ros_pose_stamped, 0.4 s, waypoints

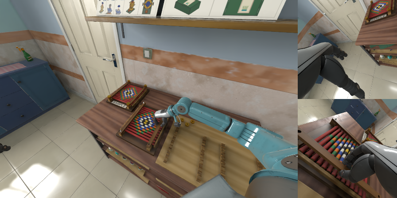R 465 -239 881, -2 2 -100, 75 66 0, 13, tips 15 34 124, 23 62 125, 6 61 124. L 367 336 1105, 0 0 -100, -100 0 0, 96, tips 15 12 123, 21 -106 124, 4 -106 125. Base. Head -22 41. Camera 128 -31 1430, 70 -28 -65, -37 -93 0
right_pose: {position: {x: 0.4649, y: -0.2392, z: 0.8807}, orientation: {x: -0.414, y: -0.910, z: -0.005, w: 0.013}}
right_gripper: {position: 0.0130}
right_thumb: {thumb_x: 0.0154, thumb_y: 0.0335, thumb_z: 0.1238}
right_index: {index_x: 0.0229, index_y: 0.0615, index_z: 0.1249}
right_middle: {middle_x: 0.0060, middle_y: 0.0615, middle_z: 0.1243}
left_pose: {position: {x: 0.3667, y: 0.3364, z: 1.1048}, orientation: {x: 0.707, y: -0.707, z: 0.000, w: 0.000}}
left_gripper: {position: 0.0960}
left_thumb: {thumb_x: 0.0151, thumb_y: 0.0120, thumb_z: 0.1231}
left_index: {index_x: 0.0212, index_y: -0.1057, index_z: 0.1242}
left_middle: {middle_x: 0.0041, middle_y: -0.1062, middle_z: 0.1253}
base: {forward: 0.0000, left: 0.0000, turn_left: 0.000}
head: {pan: -0.379, tilt: 0.713}

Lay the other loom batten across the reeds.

right_pose: {position: {x: 0.4649, y: -0.2391, z: 0.8709}, orientation: {x: -0.413, y: -0.910, z: -0.005, w: 0.013}}
right_gripper: {position: 0.0000}
right_thumb: {thumb_x: 0.0178, thumb_y: 0.0595, thumb_z: 0.1128}
right_index: {index_x: 0.0211, index_y: 0.0475, index_z: 0.1199}
right_middle: {middle_x: 0.0054, middle_y: 0.0485, middle_z: 0.1183}
base: {forward: -0.0001, left: 0.0001, turn_left: 0.000}
head: {pan: -0.377, tilt: 0.712}
